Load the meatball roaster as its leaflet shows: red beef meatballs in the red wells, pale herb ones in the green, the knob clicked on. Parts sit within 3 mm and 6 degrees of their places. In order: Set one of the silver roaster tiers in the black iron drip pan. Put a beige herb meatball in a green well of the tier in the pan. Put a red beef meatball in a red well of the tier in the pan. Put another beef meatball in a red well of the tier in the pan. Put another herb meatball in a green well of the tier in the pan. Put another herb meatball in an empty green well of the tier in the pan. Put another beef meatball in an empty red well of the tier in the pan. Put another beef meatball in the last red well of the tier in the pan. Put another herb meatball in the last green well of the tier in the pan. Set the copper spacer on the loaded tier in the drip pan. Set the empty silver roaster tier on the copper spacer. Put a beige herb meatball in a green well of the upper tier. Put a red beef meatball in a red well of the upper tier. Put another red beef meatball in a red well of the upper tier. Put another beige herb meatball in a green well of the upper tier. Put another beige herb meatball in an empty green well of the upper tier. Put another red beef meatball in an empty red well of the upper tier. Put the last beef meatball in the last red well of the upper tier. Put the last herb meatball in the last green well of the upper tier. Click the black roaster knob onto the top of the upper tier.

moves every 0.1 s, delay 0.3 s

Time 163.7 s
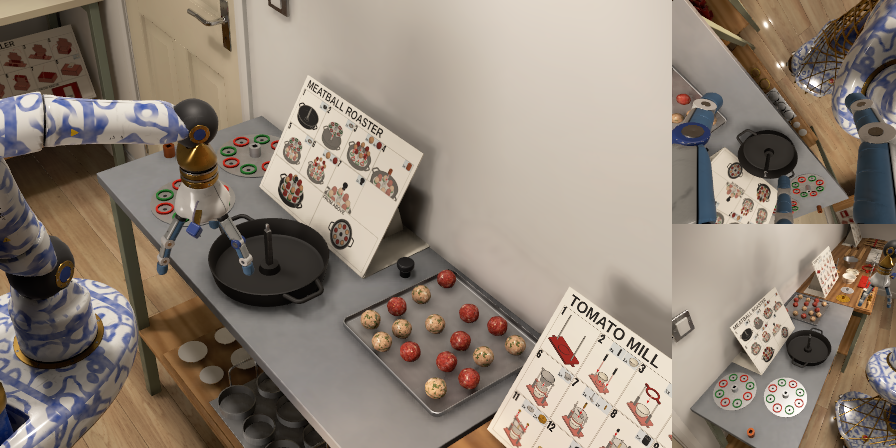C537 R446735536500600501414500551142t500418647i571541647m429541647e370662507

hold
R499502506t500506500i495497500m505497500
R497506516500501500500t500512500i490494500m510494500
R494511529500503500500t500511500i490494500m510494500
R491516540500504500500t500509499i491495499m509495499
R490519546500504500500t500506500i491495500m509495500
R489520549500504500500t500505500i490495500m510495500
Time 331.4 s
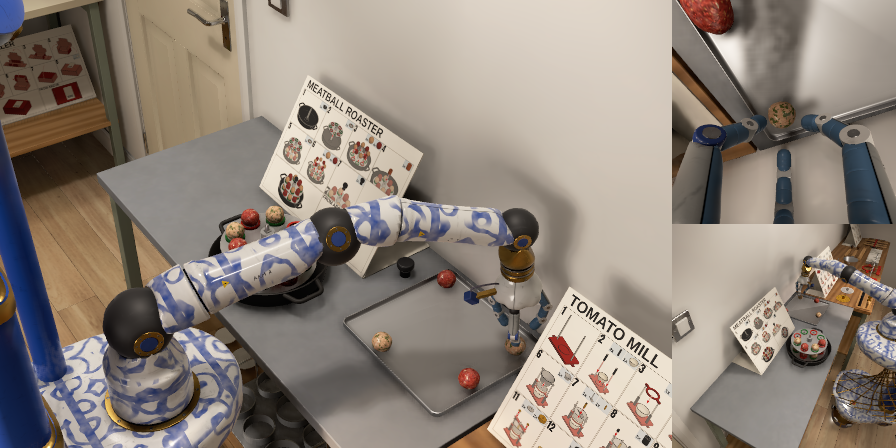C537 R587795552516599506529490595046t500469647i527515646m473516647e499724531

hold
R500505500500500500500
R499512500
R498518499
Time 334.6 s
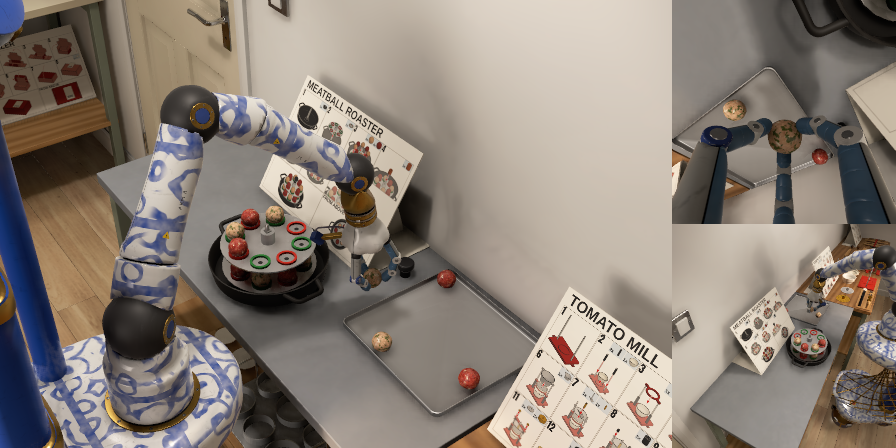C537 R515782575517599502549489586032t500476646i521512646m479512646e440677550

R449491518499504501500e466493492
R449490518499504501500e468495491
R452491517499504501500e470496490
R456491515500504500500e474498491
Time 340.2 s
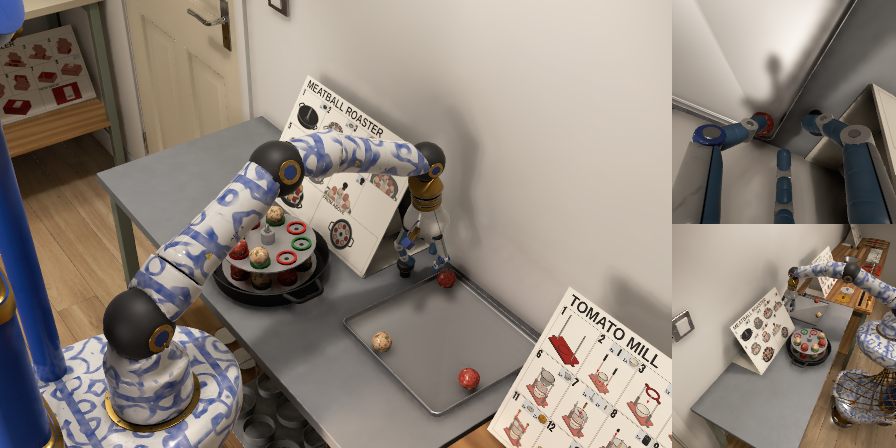C537 R549792599508600506444500583046t500469647i527516646m473515647e475706555

R506501501
hold
hold
hold
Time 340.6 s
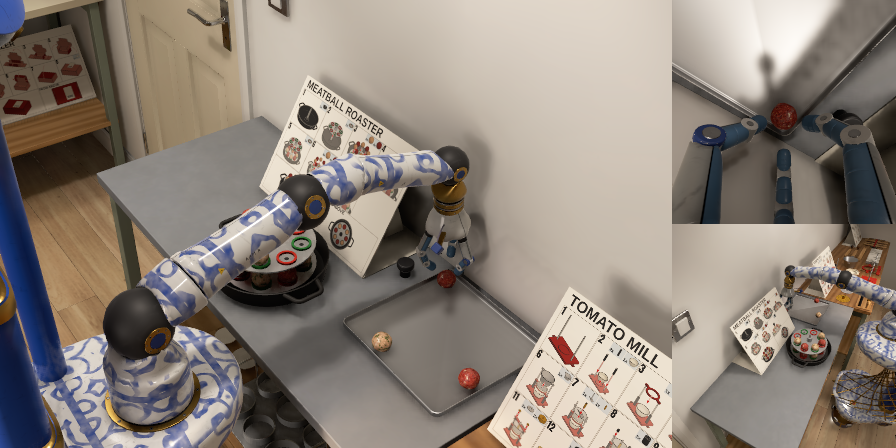C537 R558794600507600506434500575046t500469647i527516646m473515647e485721552

R500508500
R500517500
R500522500
R500520500t500503500i498499500m503499500
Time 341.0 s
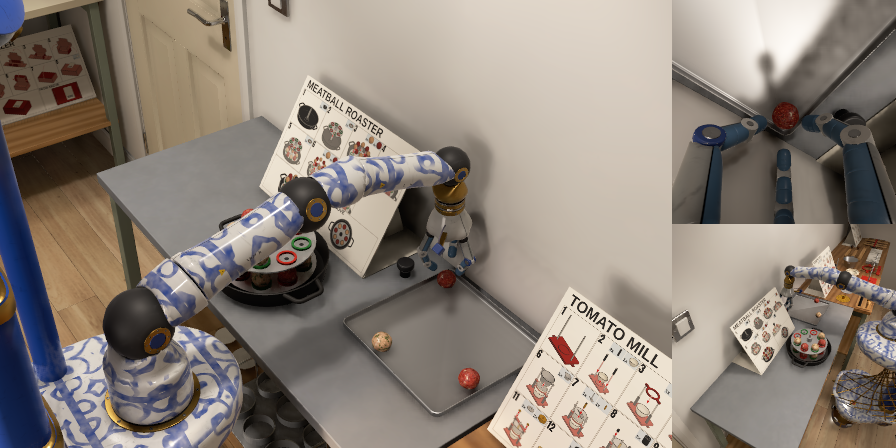C537 R558795600508599506434500575046t500469647i527516646m473515647e486723552

R500515500t500505500i497498500m505498500
R500510500i497498500m504497500
R500504500t500505500i497498500m504497500
Rt500504500i497498500m503498500
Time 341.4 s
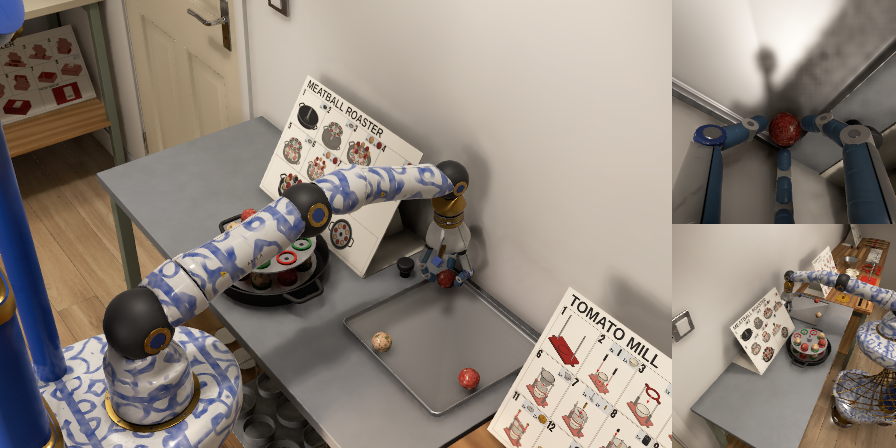C537 R558803600508600506434500575043t500471646i526515646m475515647e486726552

Rt500501500i501500500m501500500
Rt500503498i495497498m505497497
R499498500t500507497i490494496m510494495
R499488500t500510496i487493495m512493494
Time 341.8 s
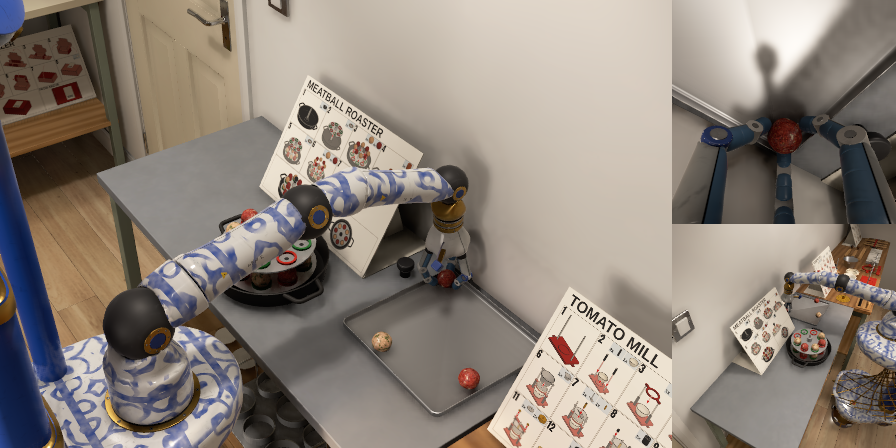C537 R558805600508599506434500575036t500475647i524514647m478513647e486727552

R496476500
R483468498e481459506
R467466497e468442508
R454471495e460438505
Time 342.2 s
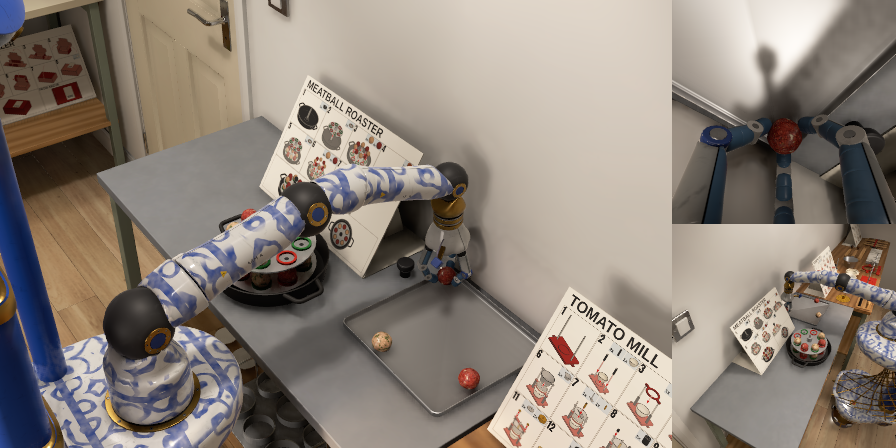C537 R558802600508599506434500575033t500476646i523513646m479512646e486726552

R447479496e458446502
R445484501e459456501
R444486507e461465501
R445487512e463473501
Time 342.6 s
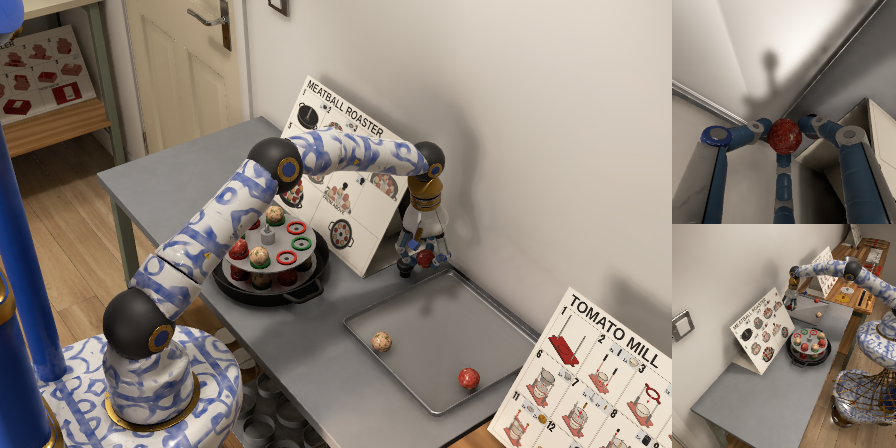C537 R546790599508599507435500576033t500476646i523513646m479512646e474704554

R447487516499501501500e465479502
R448486520e467484502
R449486523e469487502
R450487525e471490503
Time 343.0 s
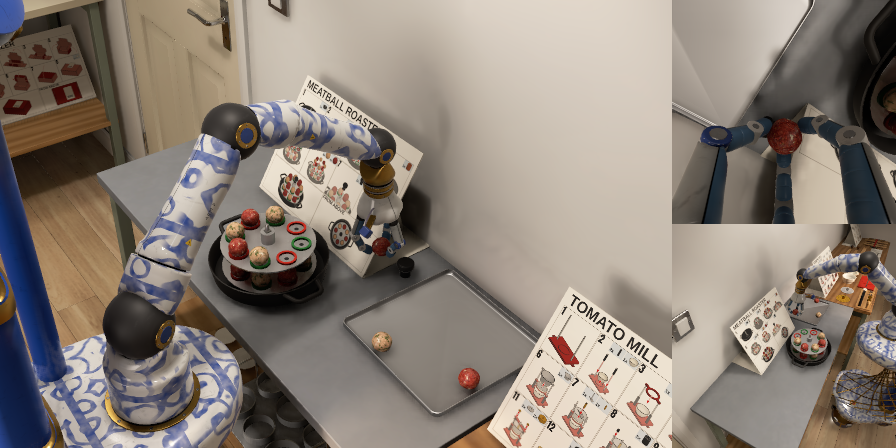C537 R521784601509599507435500576033t500476646i523513646m479512646e457688554

R452487526e473493503
R455488525499501501500
R460489523
R466490519
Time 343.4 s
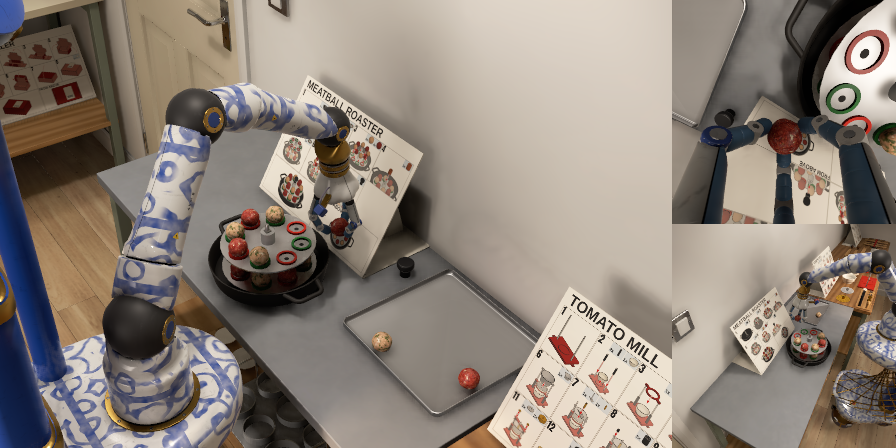C537 R499778611508599507435500576033t500476646i523513646m479512646e443681554

R472492515500500500500
R480494511
R487497508
R493500504
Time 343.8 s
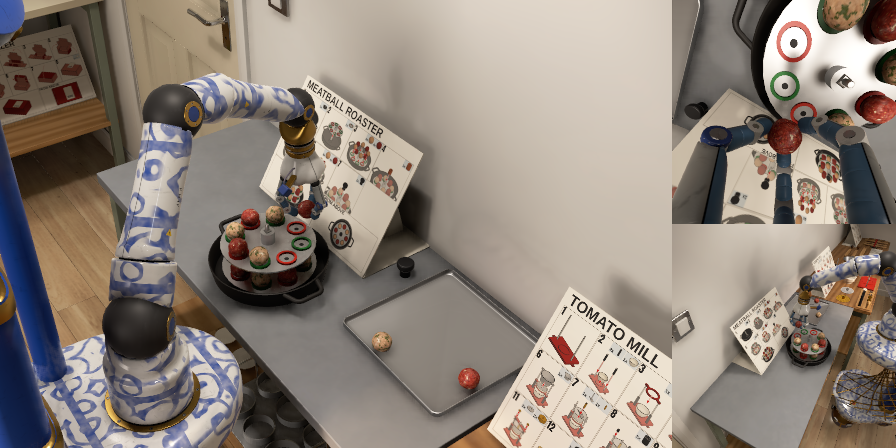C537 R483773620508600506436500577033t500476646i523513646m479512646e434680555

R498502501
R500503500
hold
R500501500
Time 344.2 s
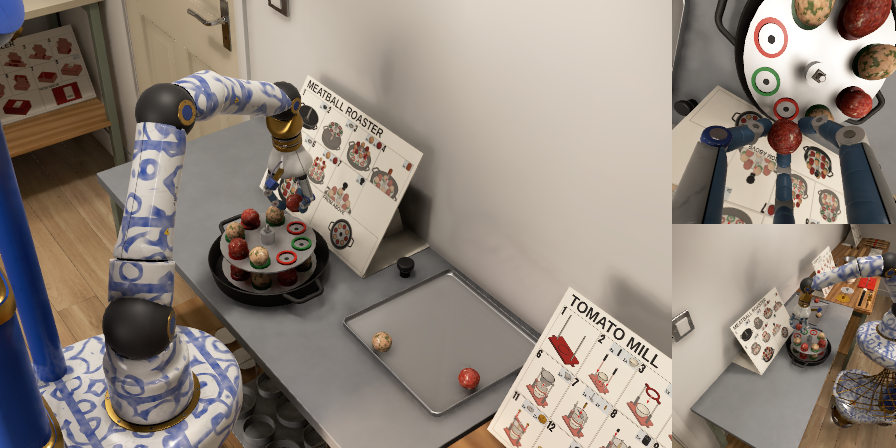C537 R478772623508599506436500577033t500476646i523513646m479512646e431680556

R500501500
hold
hold
hold
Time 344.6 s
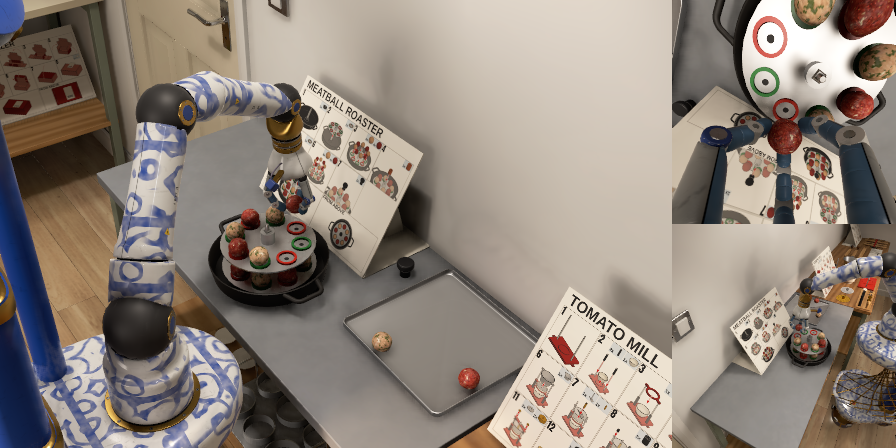C537 R478773623508600506436500577033t500476646i523513646m479512646e431680556

R501511499
R501521500
R501525500
R501523500t500507498i492495497m508496497
R500516500t500502499i497498499m503499499
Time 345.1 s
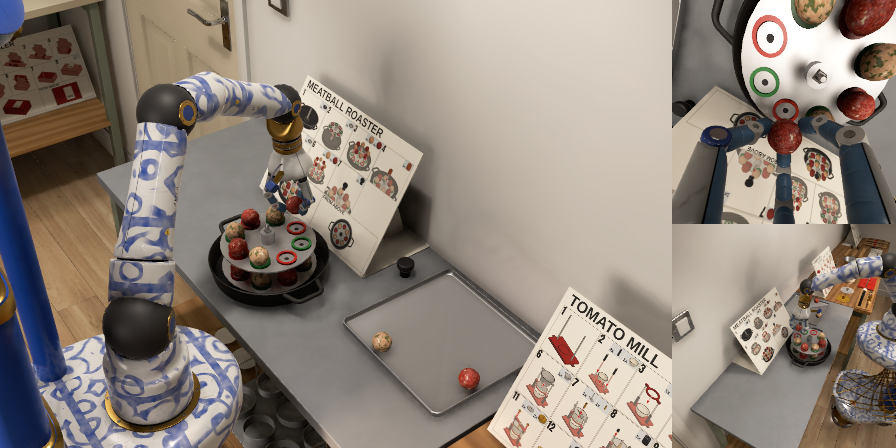C537 R478774623508599506436500577033t500476646i523513646m479512646e432681556

R500509500t500499500i501500500m499500500
Rt500499500i501501500m499501500e497501502
Rt500498500i501501500m499501500
Rt500498500i502501500m498501500
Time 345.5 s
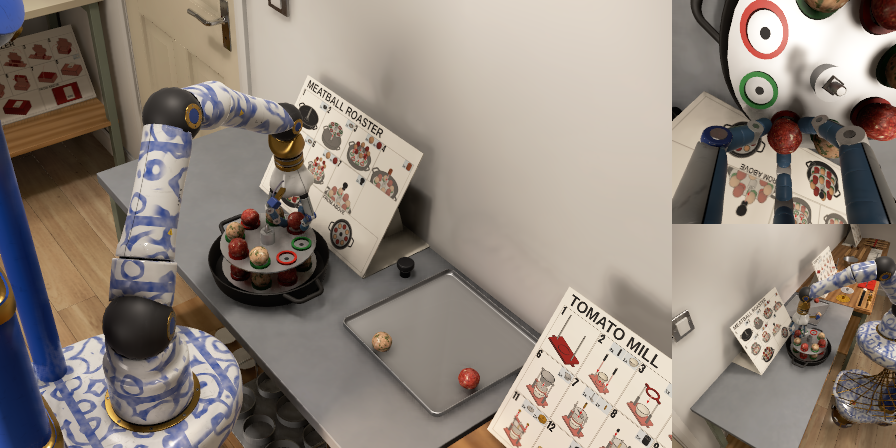C537 R478785623508600506436500577034t500476646i523513646m479512646e433684560

Rt500497500i502501500m497501500
Ri502501500m498501500
Rt500497500m498502500
R500492500m498502500
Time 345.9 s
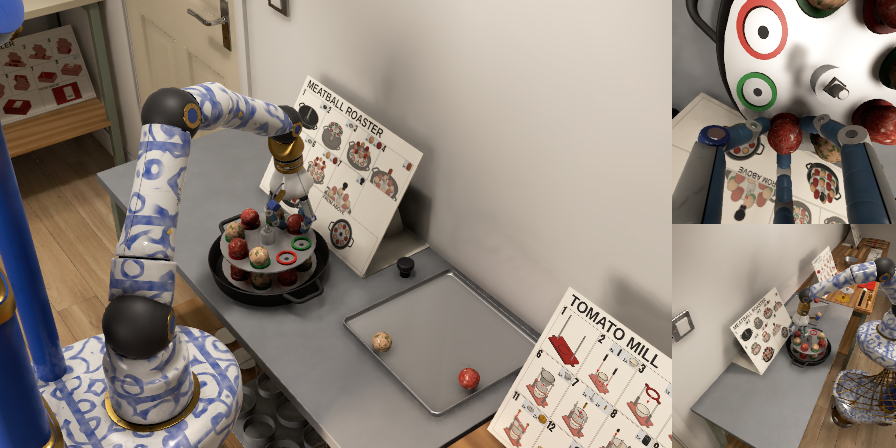C537 R478786623508599506436500577038t500474646i525514646m477513646e432684560

R500481500t500498500
R508476490
R521479476
R528487468500505501500
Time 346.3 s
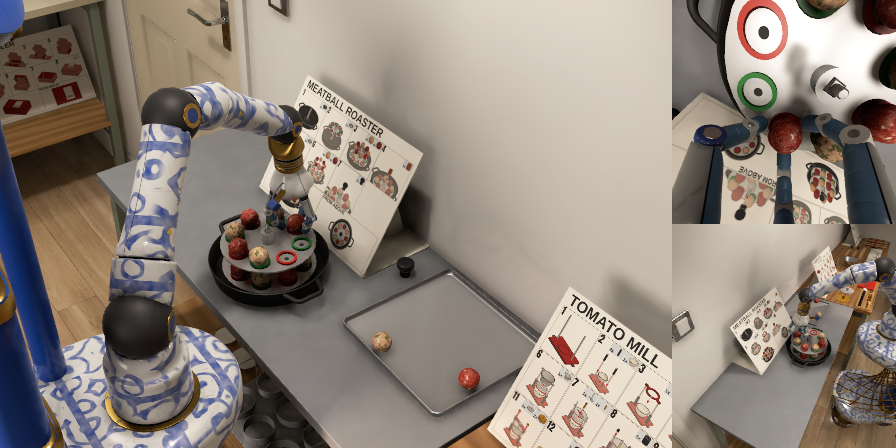C537 R478785623508599506436500577044t500470646i527515646m475515646e432684560

R528496468500513502500
R529503467499517502500e509498494
R533506463499518502500e511500496
R536508459499517502500
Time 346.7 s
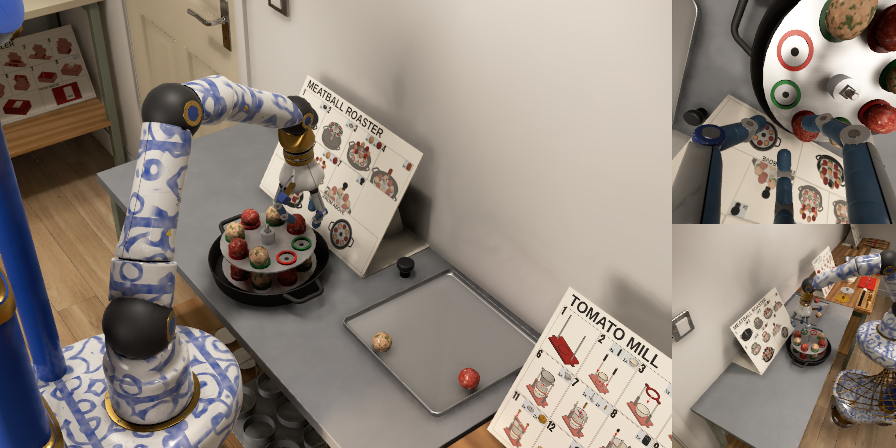C537 R486776615508599506438500579046t500469646i527516646m474515646e435678553

R537509458500516501500
R537509458500515501500
R537509458499514501500
R538509458499514502500
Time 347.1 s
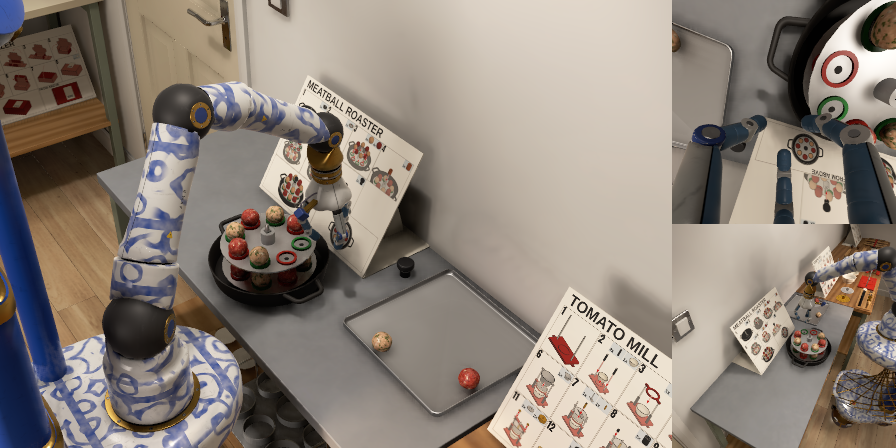C537 R499778599506600504460499592046t500469646i527516646m474515646e440678551

R538509458500515502500e523508497
R538509457500515501500
R537510458499514501500
R537509458499514501500
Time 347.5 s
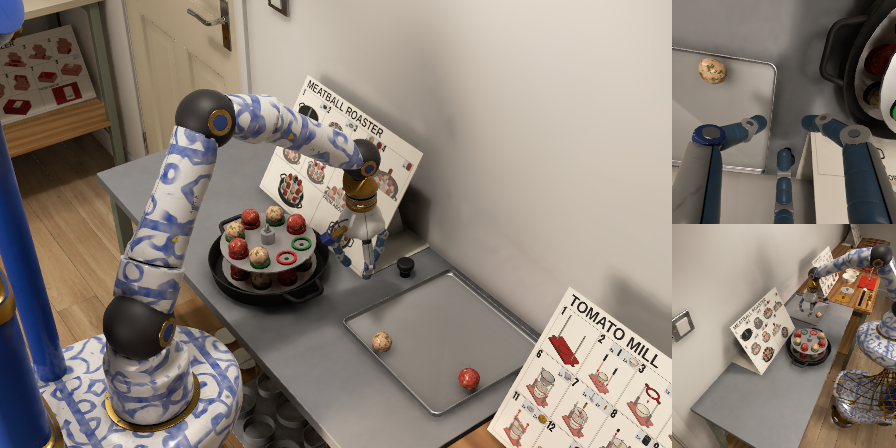C537 R513782584505600503478498597046t500469646i527516646m474515646e450679548

R538509458500515501500
R537509458500515501500
R537510458500514501500e530518492
R538509457500514501500
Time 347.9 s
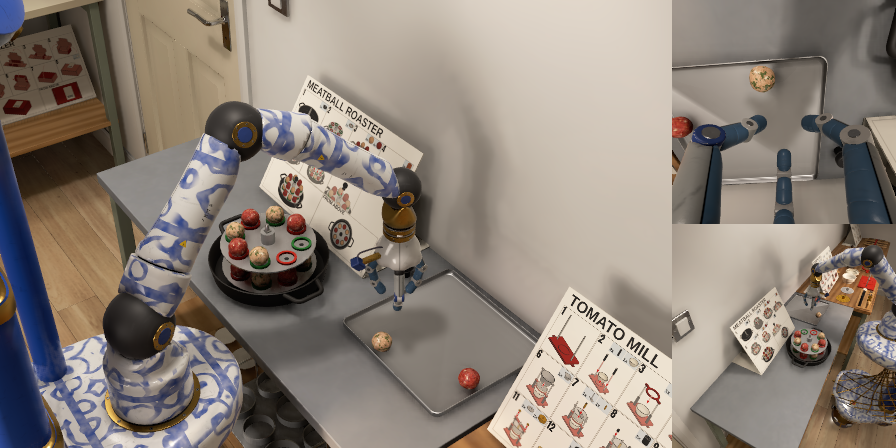C537 R530786566503600501499499600046t500469646i527516646m474515646e461683546

R538509457500515500500
R535509460500514500500
R531508465499512501500
R523506474499509501500
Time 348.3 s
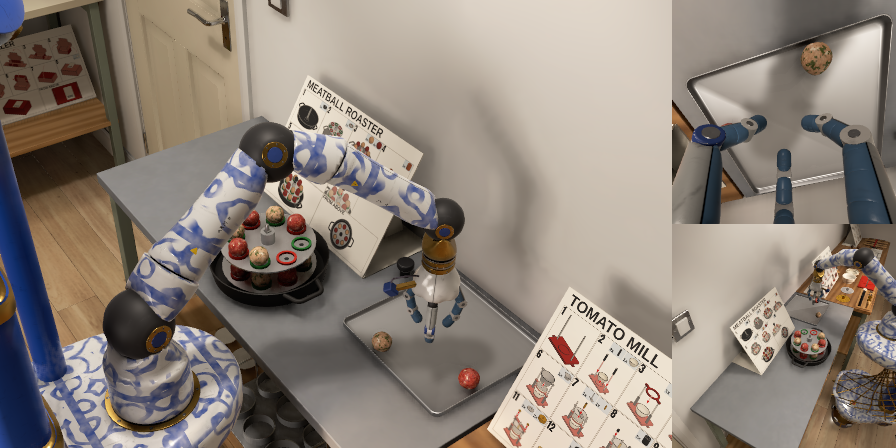C537 R546790548501600501520499598046t500469646i527516646m474515646e475691542

R514503484500505500500
R507501492500503499500
hold
R501500499
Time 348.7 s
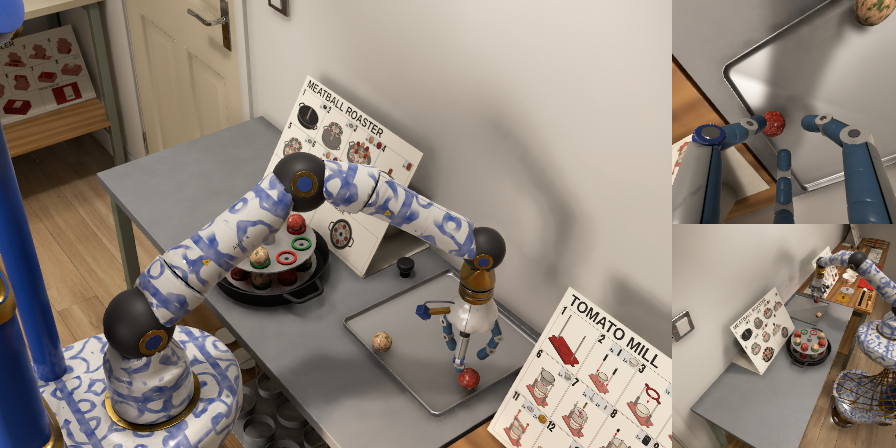C537 R560794533498600500538501592046t500469646i527516646m474515646e487700535

hold
hold
R500501500
R500508499
R500516497
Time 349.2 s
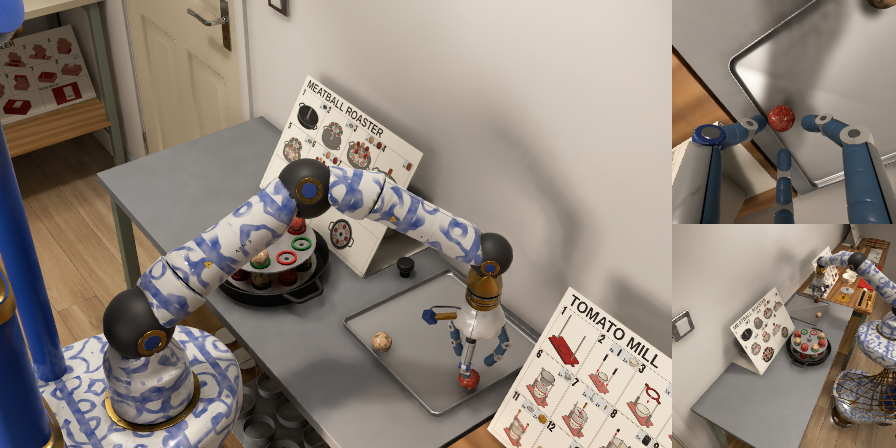C537 R563794530499600500542500591046t500469646i527516646m474515646e488701534

R499521497e504510502
R499520498t500502500i498499500m502499500e504510503
R499515499t500505500i496498500m503498500e503507502
R500509500m503498500e502504501
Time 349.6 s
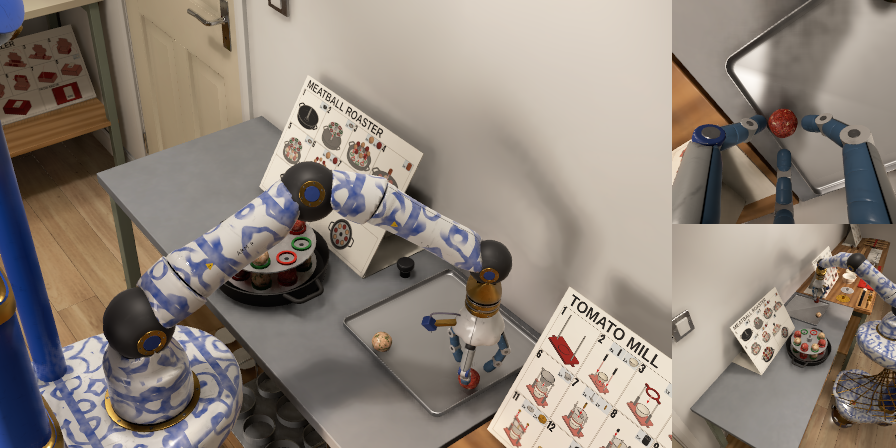C537 R563799529499600500542500591046t500469646i527516646m474515646e489703534

R500504500t500505500i496498500m503498500e501502500
Rt500504500i497498500m503498500e500501500
Rt500499500i499499500m504498500
Rt500502499i497498499m502499499
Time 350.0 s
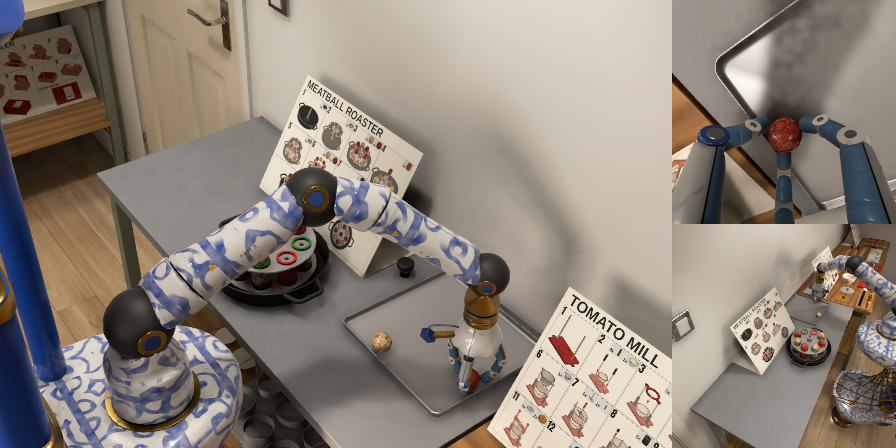C537 R563804528499600500542500591038t500474646i524514646m476514646e490706535

R500498500t500506498i493496497m507496497
R497490502t500508498i491495497m507496497
R493480505
R481475515m507495497
R468476525
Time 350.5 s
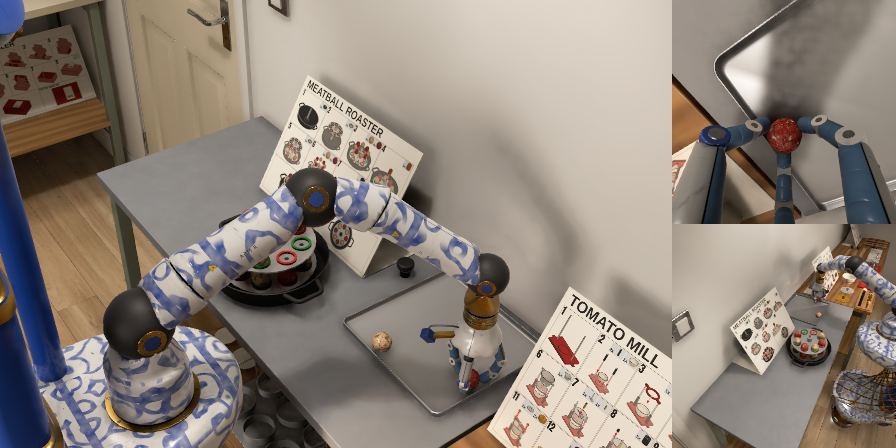C537 R563804528499600500542500591036t500474646i523513646m478513646e490706535

R460479532500498500500t500507497m508495496e465470519
R458483534500497501500t500508497i491494496m509494496e464473518
R457486535500497501500t500509496i490494495m510494495e464476515
R456487535i489493495m511493496e464478513
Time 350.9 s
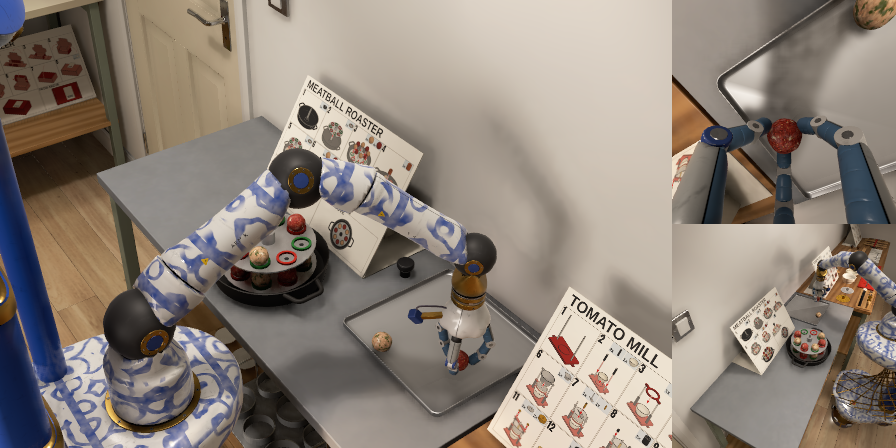C537 R555795534500600500542500591034t500476647i522513646m478513646e482697538

R456487535500498501500e464480511
R456488535500498501500
R457489534499498501500
R457488534499498501500
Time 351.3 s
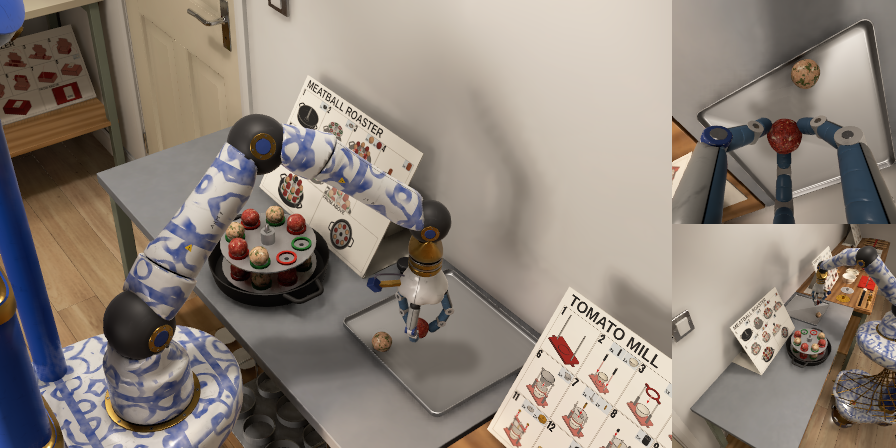C537 R537789548500600501539499592034t500476646i521513646m478513646e466686544

R456488534500498501500
R456488534500498501500e467489502
R457488534500498501500
R457488535500498501500
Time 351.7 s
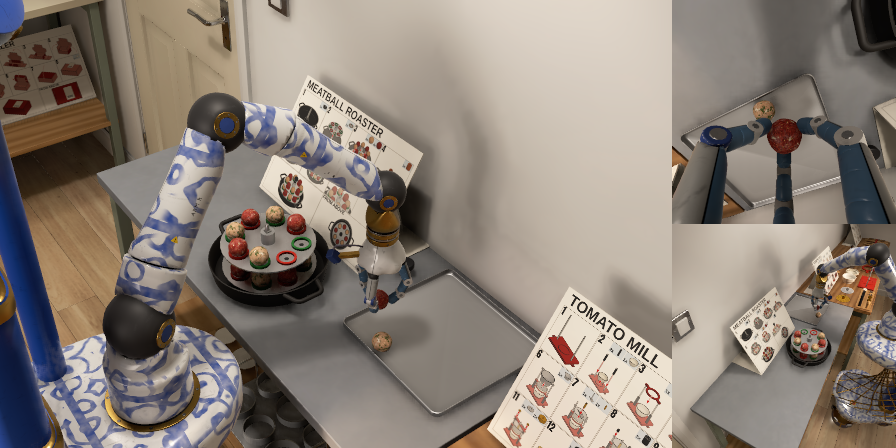C537 R519784563500600500536500593034t500476646i521512646m478513646e451678546

R457488534500498500500
R458489533500498500500
R461489532500498501500e477497501
R465490529
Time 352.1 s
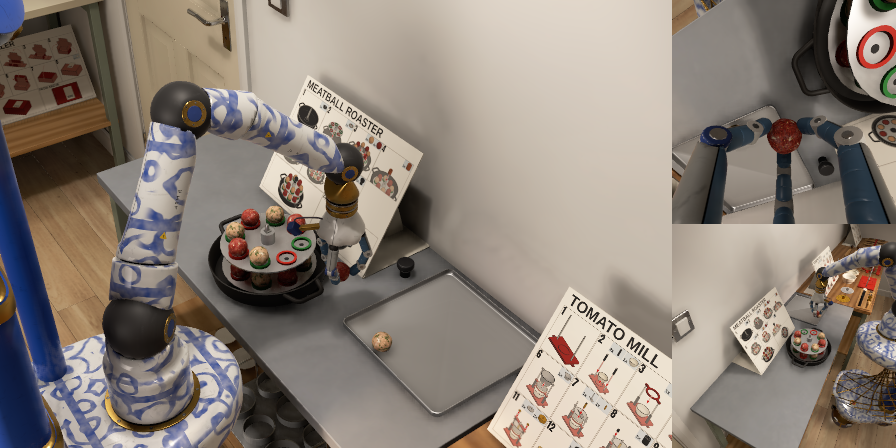C537 R500779577499600501533500594034t500476646i521512646m478513646e438673546

R470492524500499500500
R476493519500499500500
R483495514
R488497510500499501500
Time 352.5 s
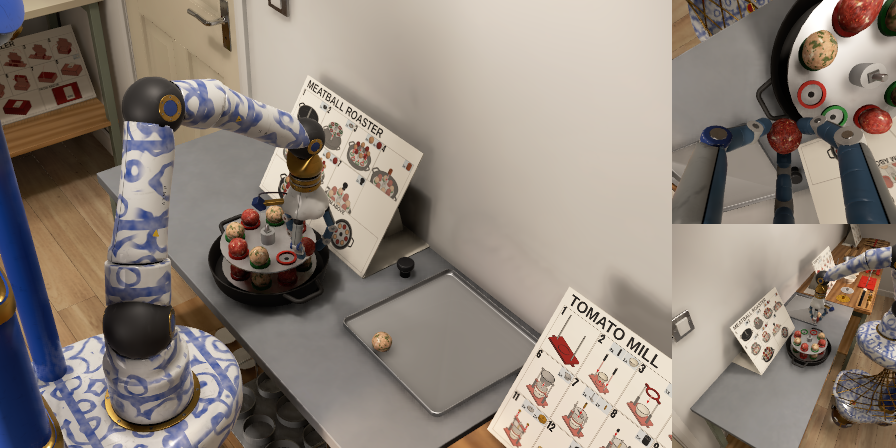C537 R485775589500600501531500595034t500476646i521512646m478513646e428672546

R493500505
R498502501
hold
R501502499
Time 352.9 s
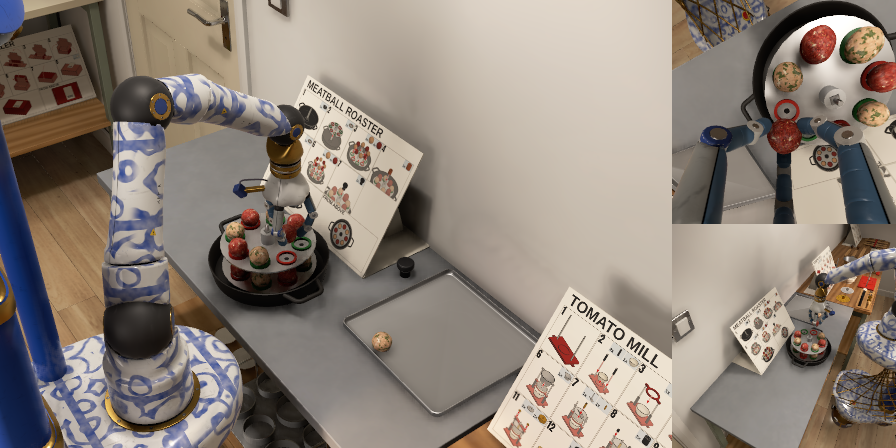C537 R475772597499600500530500595034t500476646i521512646m478513646e424671546

R500502500
hold
hold
hold
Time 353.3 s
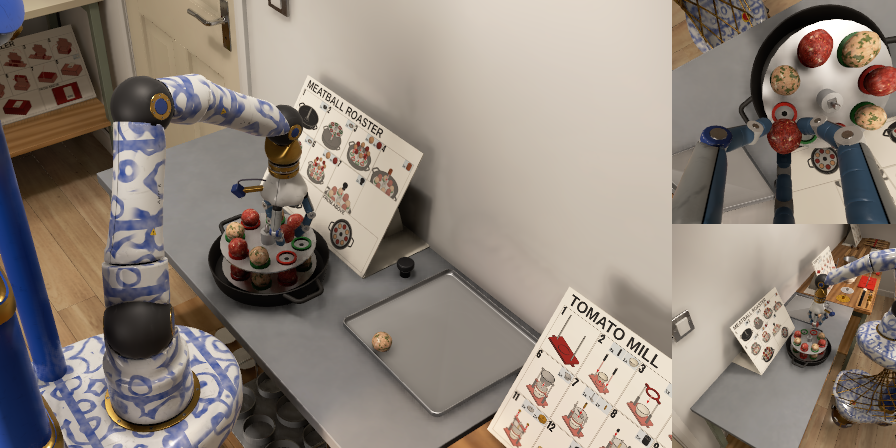C537 R474773597499600500530500595034t500476646i521512646m478513646e424672546

hold
R501511500
R501521500
R501525500
R501521500t500507498i492495497m508495497
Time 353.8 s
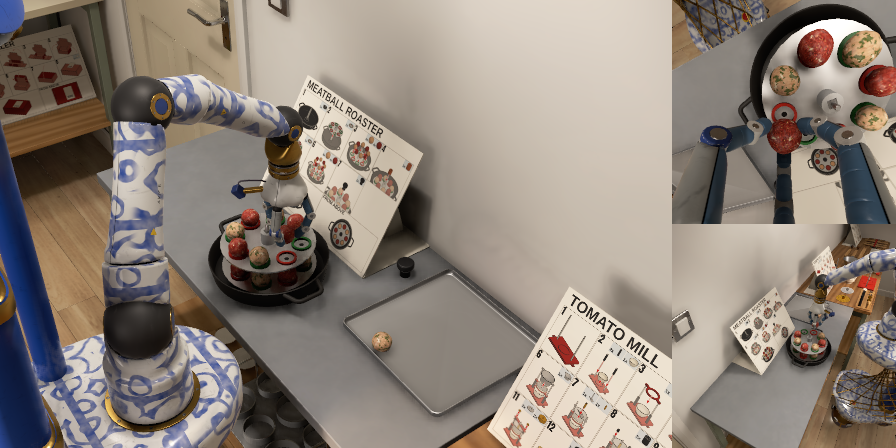C537 R474774597499600501530500595034t500476646i521512646m478513646e424672546

R500515500t500502499i497498499m503498499
R499508500t500499500i501500500m499500500
Rt500499500i501501500m499501500
Rt500499500i502501500m499501500
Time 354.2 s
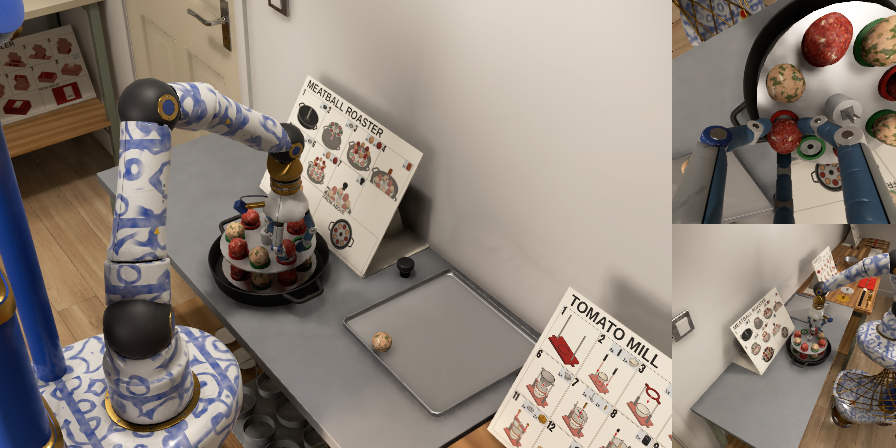C537 R474784597499600500530500595034t500476646i522513646m478513646e426675551

R500500500t500498500i502501500m498501500
Rt500496500i503502500m497501500
Ri502501500
Rm498501500
R501497500t500499500i501501500
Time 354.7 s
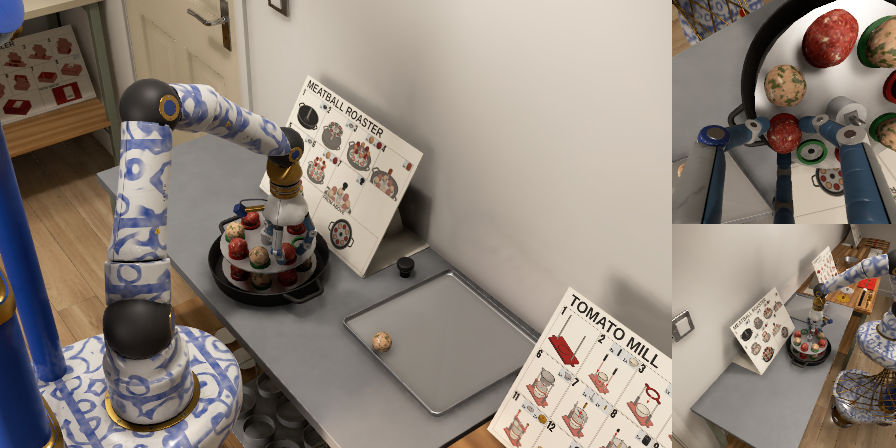C537 R474785597499600500530500595040t500473647i524514646m476514647e426676551

R501488500t500499500e495497496
R502478498
R506470494
R514470487500499500500
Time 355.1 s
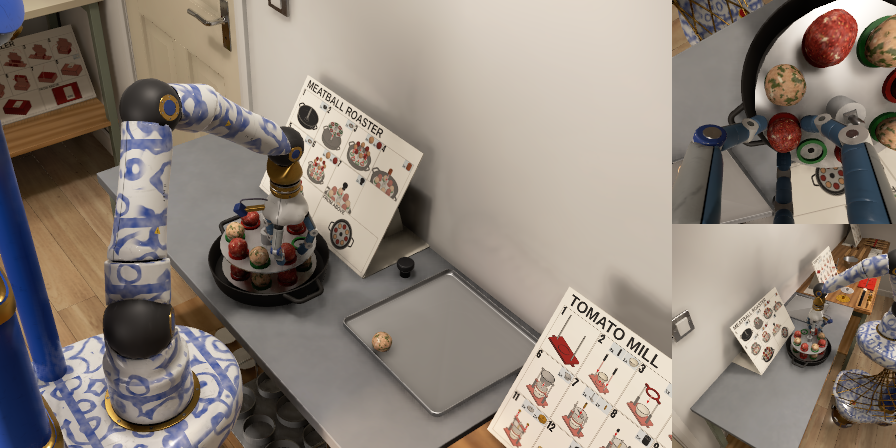C537 R474785597499600500530500595044t500470647i526515646m473515647e426675551

R524485477500494500500
R532503469500490500500
R537514466500489500500
R536518466500490500500
